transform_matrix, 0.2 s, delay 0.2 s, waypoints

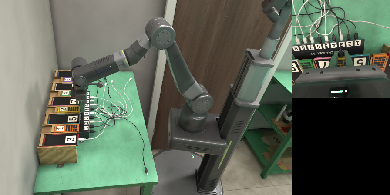R 621 117 117, 0 0 -100, -23 97 0, 21. Camera 335 989 895, -1 -79 -61, -99 -7 11
matrix: -0.972 -0.233 -0.003 0.621 -0.233 0.972 -0.004 0.117 0.004 -0.003 -1.000 0.117; gripper: 0.021

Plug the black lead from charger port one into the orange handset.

matrix: -0.973 -0.233 0.002 0.605 -0.233 0.973 0.003 0.121 -0.003 0.002 -1.000 0.135
